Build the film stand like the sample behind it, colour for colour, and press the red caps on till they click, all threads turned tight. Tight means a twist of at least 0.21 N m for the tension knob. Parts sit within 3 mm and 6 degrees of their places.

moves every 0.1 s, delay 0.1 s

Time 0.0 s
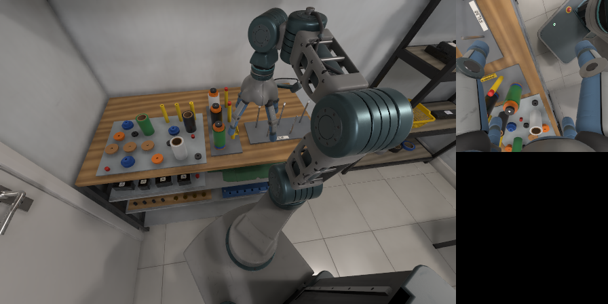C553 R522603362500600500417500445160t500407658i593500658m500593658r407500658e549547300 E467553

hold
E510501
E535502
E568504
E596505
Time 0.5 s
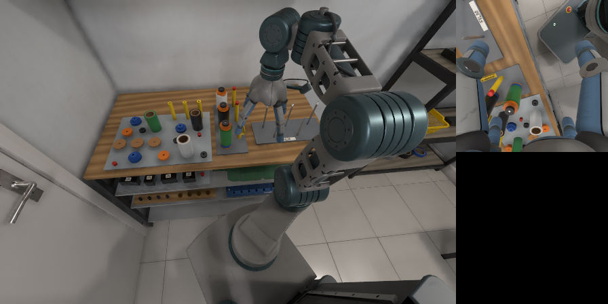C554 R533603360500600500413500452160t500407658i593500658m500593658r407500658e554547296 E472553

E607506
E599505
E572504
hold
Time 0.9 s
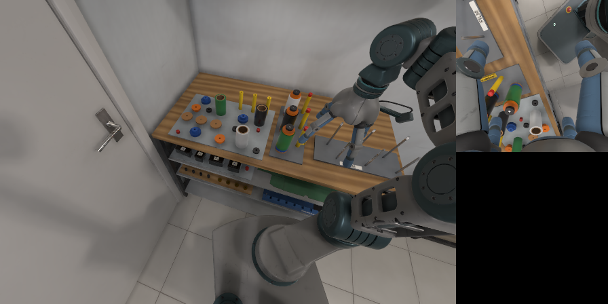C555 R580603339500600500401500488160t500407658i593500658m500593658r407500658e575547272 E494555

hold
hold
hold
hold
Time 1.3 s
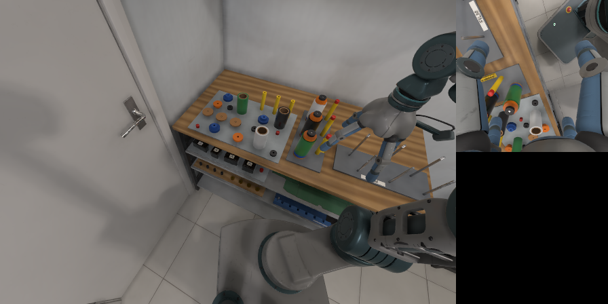C555 R594603327500600500400500502160t500407658i593500658m500593658r407500658e579547261 E502555

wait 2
B497500505
B488500519
B476499538
R499499498 B469499550
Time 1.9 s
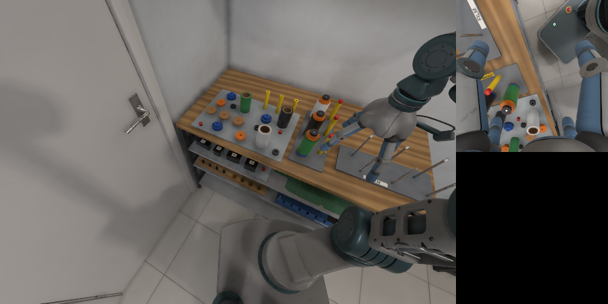C555 R594603327500600500400500502160t500407658i593500658m500593658r407500658e580547261 E502555

B469499549
R500500501 B477499537
B488500519
B497500509
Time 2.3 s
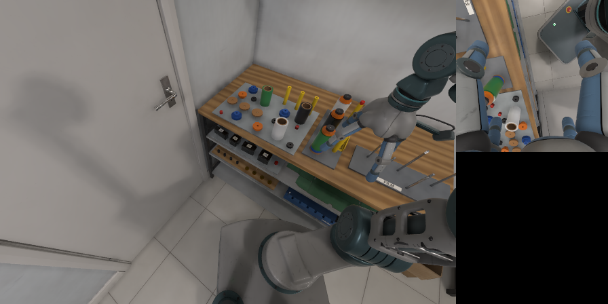C555 R594603327500600500400500502160t500407658i593500658m500593658r407500658e580547262 E502555

R501501501 B501500517
B501500536
R499500500 B500500552
B500500562
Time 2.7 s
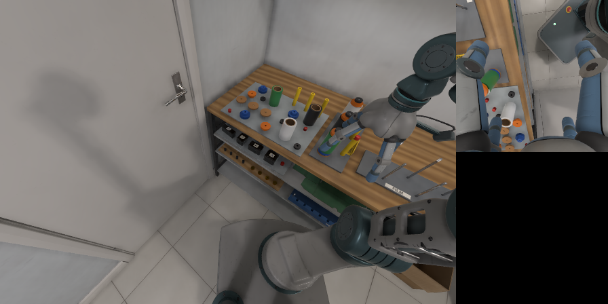C555 R594603327500600500400500502160t500407658i593500658m500593658r407500658e579547261 E502555

B500500566
B500500566
B500500561
B500500553
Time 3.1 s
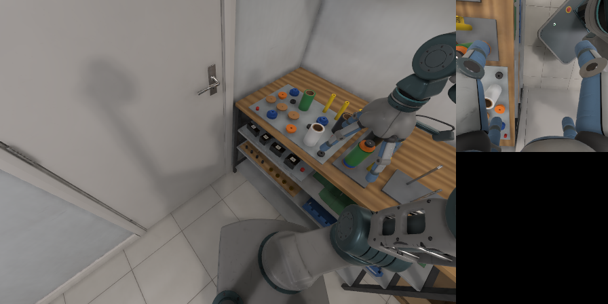C555 R594603327500600500400500502160t500407658i593500658m500593658r407500658e580547260 E502555

B500500540
B500500524
B501500510
R501500500 B509500514
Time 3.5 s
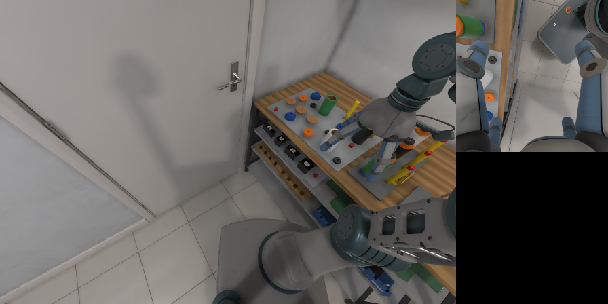C555 R594603327500600500400500502160t500407658i593500658m500593658r407500658e579547261 E502555

B520500530
B529501547
B530501551
B525501542
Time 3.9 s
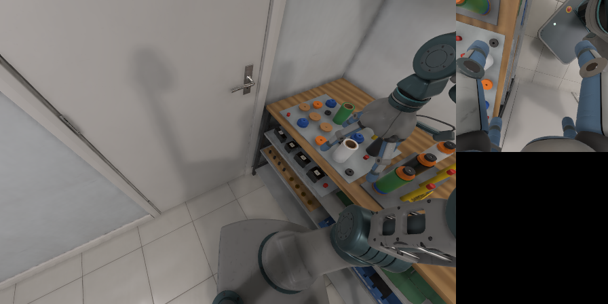C555 R594603327500600500400500502160t500407658i593500658m500593658r407500658e579547258 E502555

B515500524
B506500505
B502500490
B503500481
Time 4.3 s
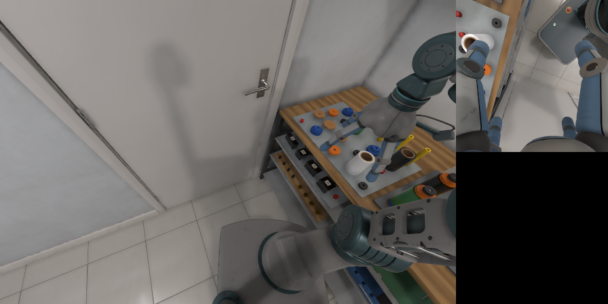C555 R594603327500600500400500502160t500407658i593500658m500593658r407500658e579547261 E502555

B505500473
R501500500 B507500466
B510500459
B512500452
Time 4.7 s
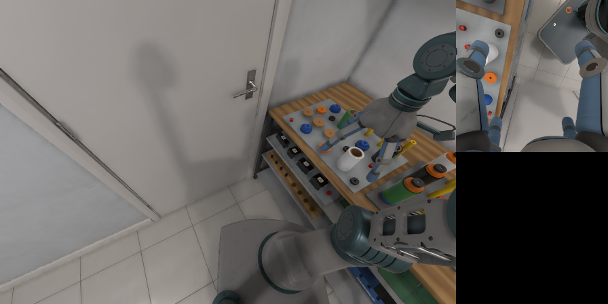C555 R594603327500600500400500502160t500407658i593500658m500593658r407500658e579547261 E502555

B513499446
B514499439
B515499435
B516499430
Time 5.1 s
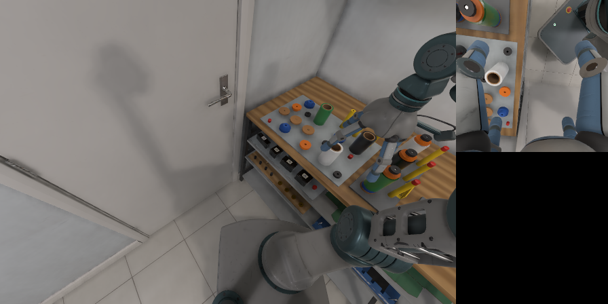C555 R594603327500600500400500502160t500407658i593500658m500593658r407500658e580547261 E502555

B518499426
B519499423
R500500500 B519498421
B519498419
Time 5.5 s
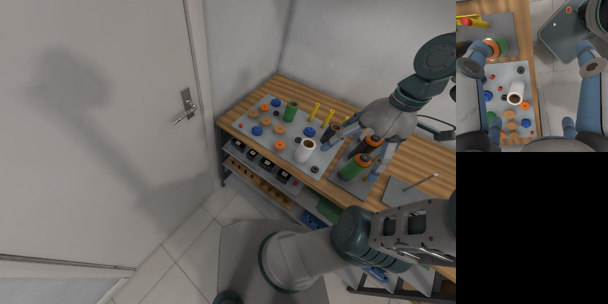C555 R594603327500600500400500502160t500407658i593500658m500593658r407500658e579547261 E502555

R501500499 B519498419
B519498421
B518498422
B518498424
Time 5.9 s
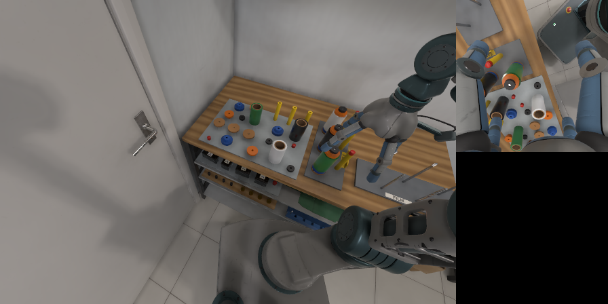C555 R594603327500600500400500502160t500407658i593500658m500593658r407500658e579547261 E502555

B517498427
B516498432
B515499437
B514499442
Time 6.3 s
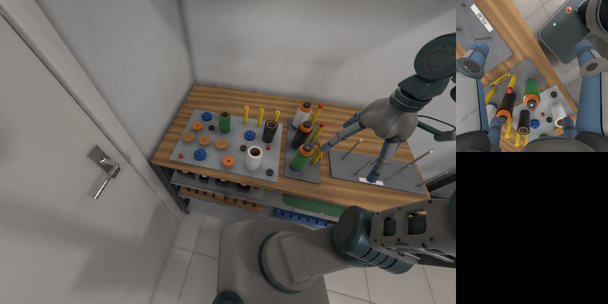C555 R594603327500600500400500502160t500407658i593500658m500593658r407500658e579547261 E502555

B513499447
R499500500 B511499454
B509499462
B507499469
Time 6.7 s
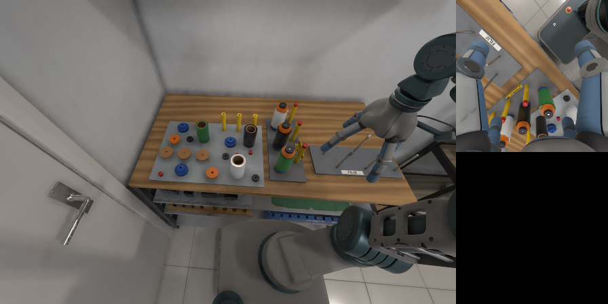C555 R594603327500600500400500502160t500407658i593500658m500593658r407500658e579547261 E502555

R500499500 B505499476
B503499484
R499500500 B502499492
hold
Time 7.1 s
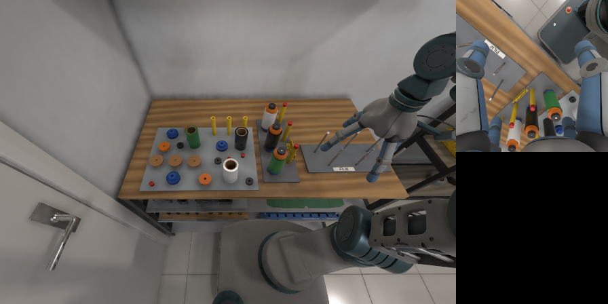C555 R594603327500600500400500502160t500407658i593500658m500593658r407500658e579547261 E502555

hold
hold
R493502505500501500500t500503500i497500500m500497500r503500500 B500500500
R483504511500502500500t500512500i488500500m500488500r512500500e485504506
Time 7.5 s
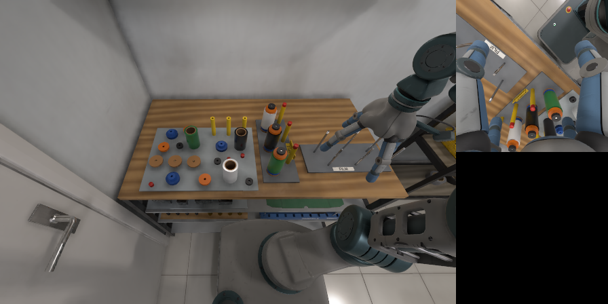C555 R594603327500600500400500502160t500407658i593500658m500593658r407500658e579547261 E502555

R473507517500504500500e475507510
R466509522500505500500t500511500i489500500m500489500r511500500e468510514
R461510525500506500500t500511499i490500499m500490499r510500499e457511519
R457510527500506500500t500511500i489500500m500489500r511500500e452510521
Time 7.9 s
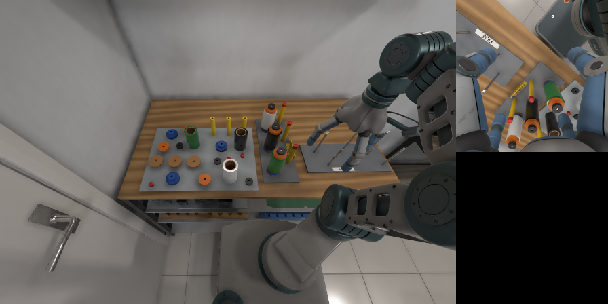C555 R584606334499600500400499508144t500419658i582500658m500582658r418500658e570549265 E502555

R453510527500506499500t500511500i489500500m500489500r511500500e467505519
R453510527500507499500t500512500i489500500m500489500r511500500
R454510527500507500500t500512500i489500500m500489500r511500500
R455512529500507500500t500511500i489500500m500489500r511500500
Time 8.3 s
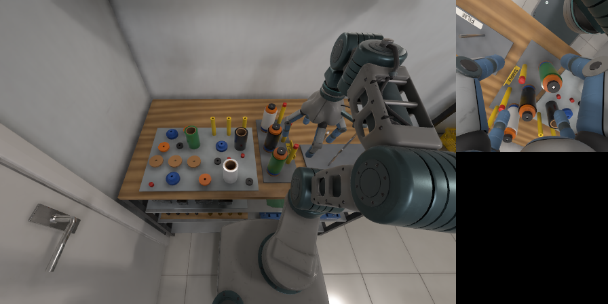C555 R563611346500600500402500519114t500435658i568500658m500568658r432500658e557551274 E502555

R454512530501506500500t500512500i489500500m500489500r511500500
R454512530501506500500t500512500i489500500m500489500r511500500
R454512529501507500500t500512500i488500500m500488500r512500500
R454512529500507501500t500512500i488500500m500488500r512500500
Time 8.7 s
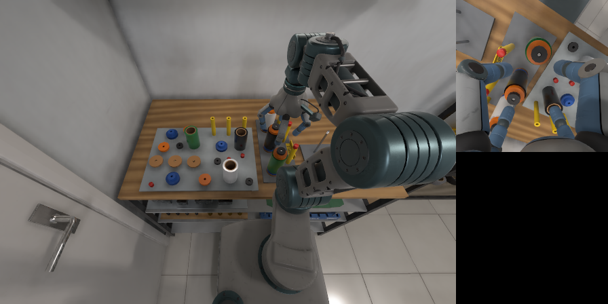C555 R546616357500600500404501527090t500448658i557500658m500557658r443500658e552548285 E502555

R454512529501507501500t500512500i488500500m500488500r512500500
R455513530501507501500t500513500i487500500m500487500r513500500
R454513529501507500500t500511500i487500500m500487500r513500500
R454512529501506500500t500506500i487500500m500487500r513500500
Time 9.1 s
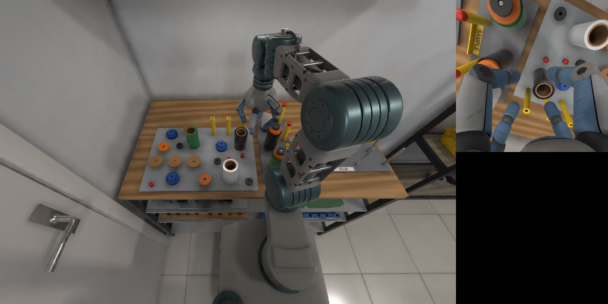C555 R524622370500600499408501538057t500465658i541500658m500541658r459500658e544546300 E502555

R454512529501506501500t500504498i494500498m500494498r506500498
R455512530500507501500t500513495i482500493m500482493r518500493
R455513530500507501500t500504499i493500498m500493498r507500498
R455513529501507501500t500508497i485500495m500485495r515500495
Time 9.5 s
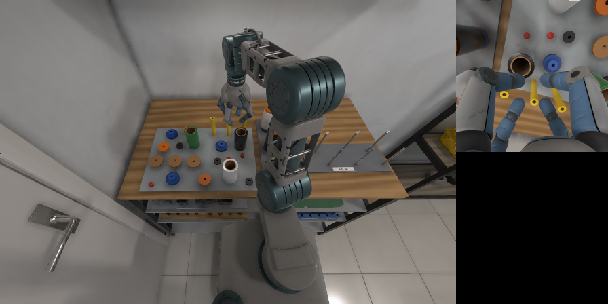C555 R504627382501600499412501547033t500475655i527500655m500527655r473500655e532547315 E502555

R458511527501506501500t500493503i506500503m500506503r494500503
R462510525501506501500
R470508521501505501500
R478506515501503500500i505500502m500505502r495500502
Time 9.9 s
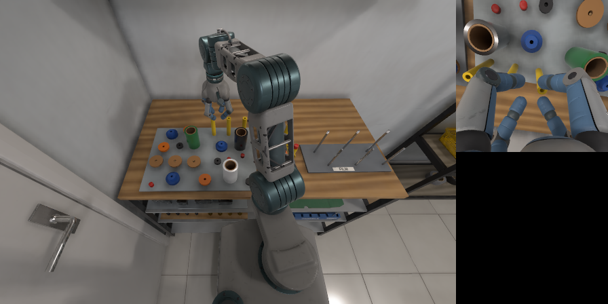C555 R487632393500600499416501555037t500471657i527500656m500527656r473500656e520553328 E502555

R488503508
hold
hold
hold
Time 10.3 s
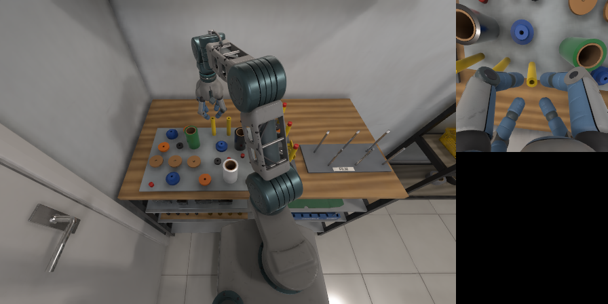C555 R483633396501600500417501556041t500470657i530500657m500530657r470500657e515556333 E502555

hold
R501518499t500505500i495500500m500495500r505500500
R501535498
R500540499t500505500i495500500m500495500r505500500
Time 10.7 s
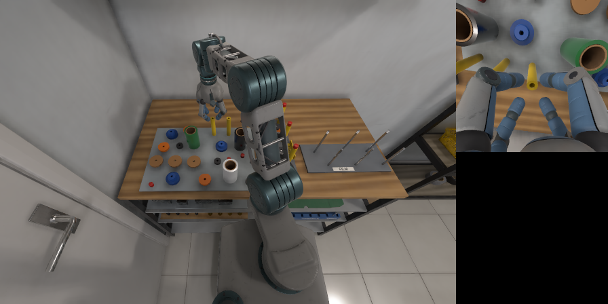C555 R483635396500600500417500556040t500471658i530500657m500530657r470500657e515556333 E502555

R500534499t500505500i495500500m500495500r505500500
R501524499t500505500i495500500m500495500r505500500
R501515500t500505500i495500500m500495500r505500500
R501507500t500505500i495500500m500495500r505500500
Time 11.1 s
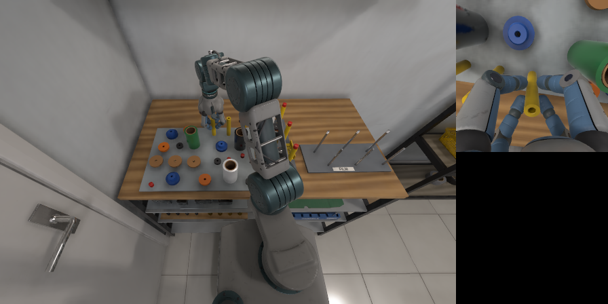C555 R483651395500600500417500556026t500478658i523500657m500523658r477500658e514559336 E502555

R500503500t500505500i495500500m500495500r505500500
R500501500t500505500i495500500m500495500r505500500
Rt500505500i495500500m500495500r505500500
Rt500502499i498500499m500498499r502500499
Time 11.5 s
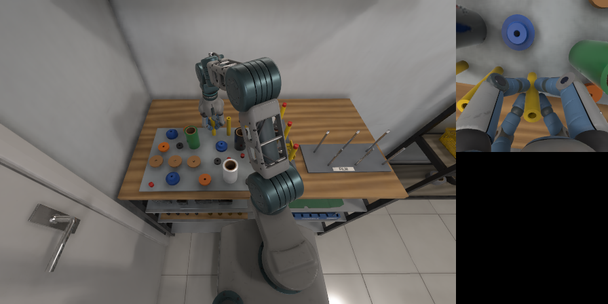C555 R483652395500600500417500556016t500483658i518500658m500518658r482500658e514559336 E502555

Rt500505497i493500496m500492496r507500496
Rt500508495i487500493m500486493r513500493
R500496500t500510494i485500491m500484491r515500491
R500489500i486500492r514500492
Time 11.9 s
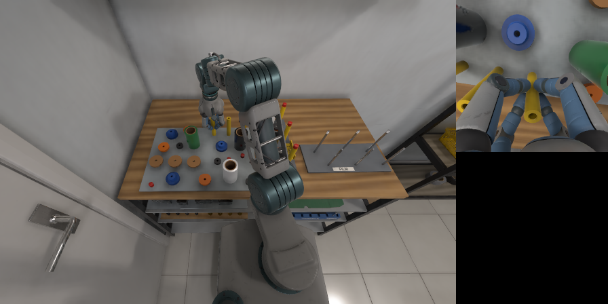C555 R483652395500600500417500556014t500484657i517500657m500517658r483500657e514559336 E502555

R501478500
R502467500500501500500t500509496i486500493
R507458498
R515453496500502500500
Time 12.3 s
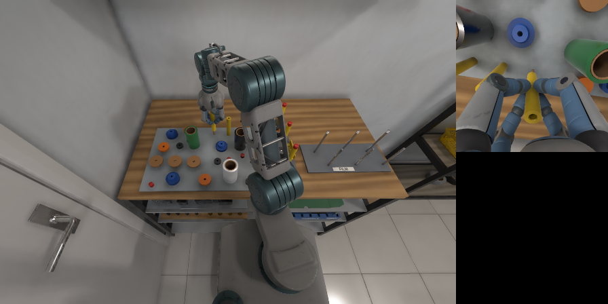C555 R484641395500600500418500557014t500484657i516500657m500517657r484500657e515557334 E502555

R525453494500504500500
R532455493500505500500
R538464491499505500500
R546475490499506500500
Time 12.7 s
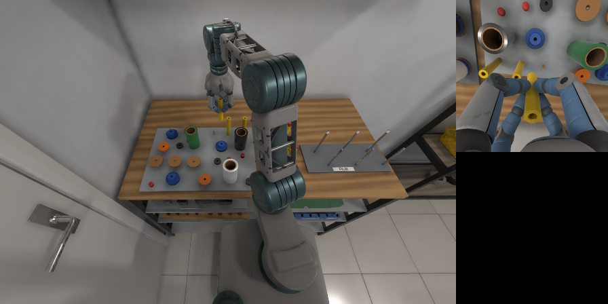C555 R494622393500600501421499561014t500484657i516500657m500517657r484500657e522552327 E502555

R551484488499507500500
R553488487500508500500
R553490487500508500500
R554490488499507499500
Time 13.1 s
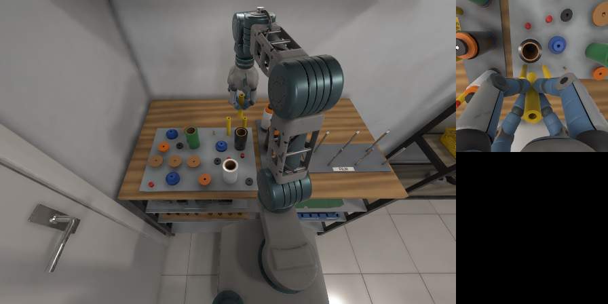C555 R513616388499600501427499568014t500484657i516500657m500517657r484500657e533548319 E502555

R554490488499507499500
R553490488500507500500
R553491487500508500500
R554494487499508500500
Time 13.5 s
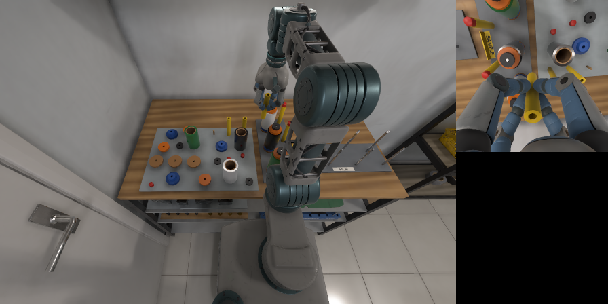C555 R539611383499600501435499576014t500484657i516500657m500517657r484500657e543546311 E502555

R553498487499508499500
R554500488500507499500
R554501487500507500500
R554501488500508500500
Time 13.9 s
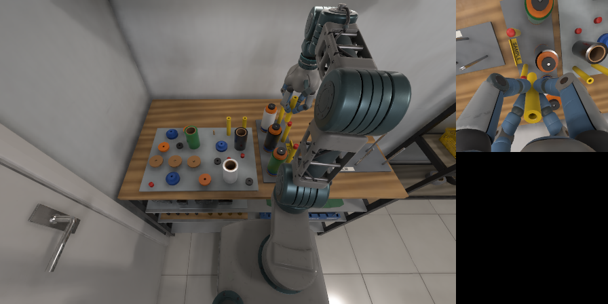C555 R561610377500600500444500583014t500484657i516500657m500517657r484500657e550546306 E502555

R554502488500508500500
R554502488500508499500
R554501487500508499500
R553501487500507500500
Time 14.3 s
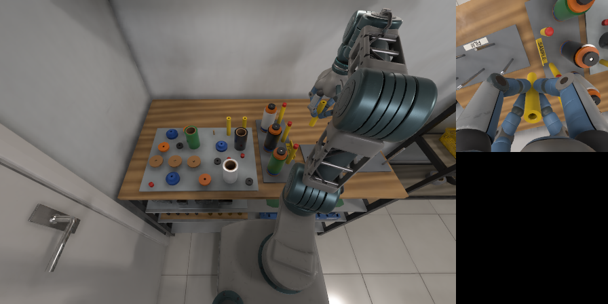C555 R582611373500600500453499588014t500484657i516500657m500517657r484500657e558546305 E502555

R554502487500507500500
R554503487499508500500
R554504487500508499500
R553505488500508499500
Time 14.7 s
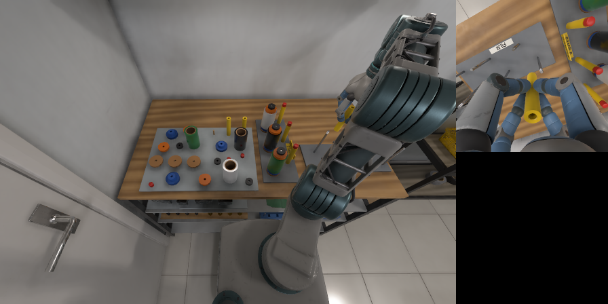C555 R604612368499600500463500593013t500484657i516500657m500517657r484500657e567547306 E502555

R553505488500508499500
R554505488500508500500
R554505487500507500500
R554505487500507499500
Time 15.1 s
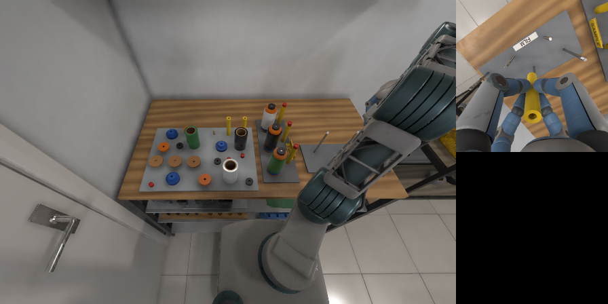C555 R630614362499600500475500597013t500484657i516500657m500517657r484500657e579549309 E502555

R553506487501508499500
R553506488501508499500
R551505488500507499500
R547505489500506499500
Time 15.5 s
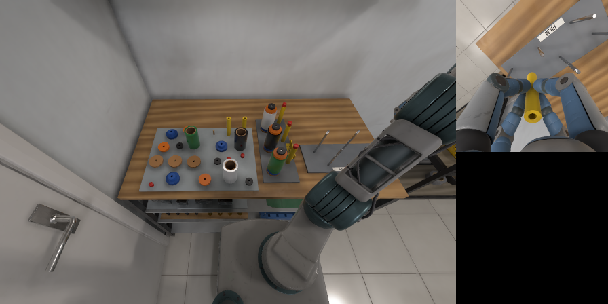C555 R650616357500600500485500599013t500484657i516500657m500517657r484500657e595554312 E502555

R539505491500505500500
R530504493500504500500
R519503496501503499500e517509497
Re508503496
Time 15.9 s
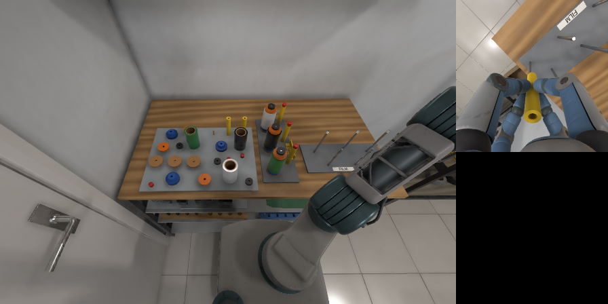C555 R668618353499600500493500600013t500484657i516500657m500517657r484500657e608561314 E502555

hold
R499500500500500500500
R500500500
hold
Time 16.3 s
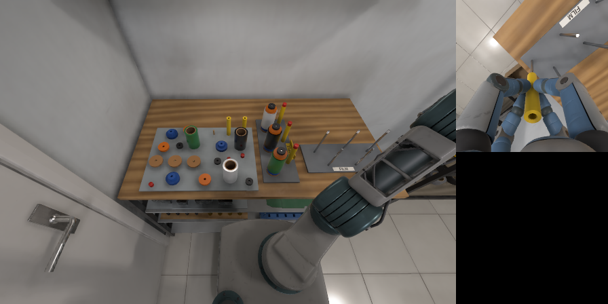C555 R669618353500600500494500600013t500484657i516500657m500517657r484500657e610562312 E502555

hold
R499503501
R499506502m500485492r513500494e503499495
R499510501
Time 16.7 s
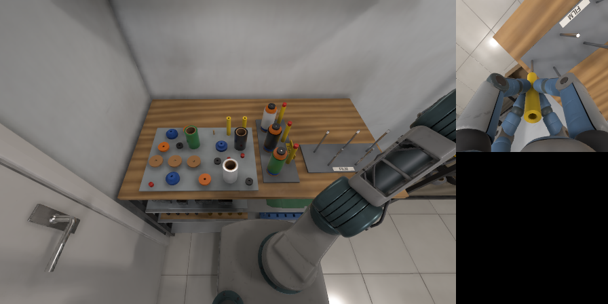C555 R669619353500600500494500600013t500484657i516500657m500517657r484500657e610562313 E502555

R500511500
R499508501
hold
R500500499
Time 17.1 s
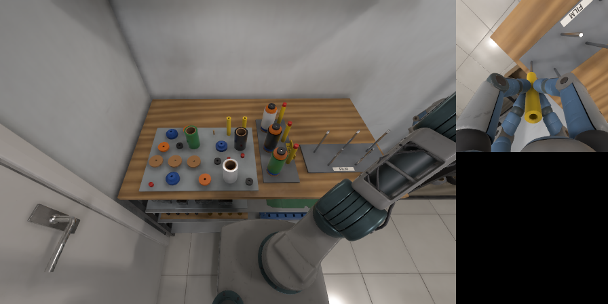C555 R669623354500600500494500600014t500484657i516500657m500517657r484500657e611562311 E502555

hold
hold
R500514500
R500529500
